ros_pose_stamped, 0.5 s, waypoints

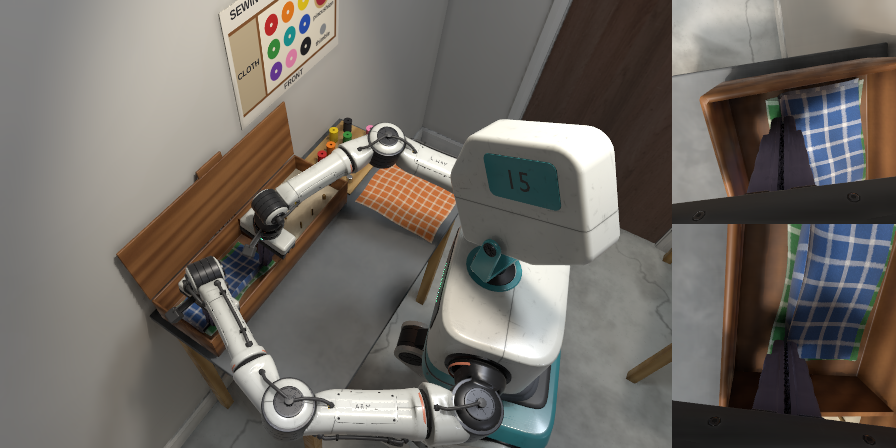R 578 -25 38, 17 -4 -98, 96 -24 17, 2. L 627 168 37, 17 -4 -98, 96 -24 17, 2. Base. Camera 202 528 1107, 19 -55 -81, -94 -34 1
right_pose: {position: {x: 0.5785, y: -0.0245, z: 0.0380}, orientation: {x: 0.784, y: 0.614, z: 0.054, w: 0.068}}
right_gripper: {position: 0.0023}
left_pose: {position: {x: 0.6272, y: 0.1680, z: 0.0366}, orientation: {x: 0.784, y: 0.615, z: 0.055, w: 0.068}}
left_gripper: {position: 0.0020}
base: {forward: 0.0000, left: 0.0000, turn_left: 0.000}

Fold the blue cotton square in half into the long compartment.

right_pose: {position: {x: 0.5750, y: -0.0239, z: 0.0387}, orientation: {x: 0.785, y: 0.615, z: 0.043, w: 0.055}}
right_gripper: {position: 0.0143}
left_pose: {position: {x: 0.6235, y: 0.1690, z: 0.0369}, orientation: {x: 0.785, y: 0.615, z: 0.043, w: 0.057}}
left_gripper: {position: 0.0140}
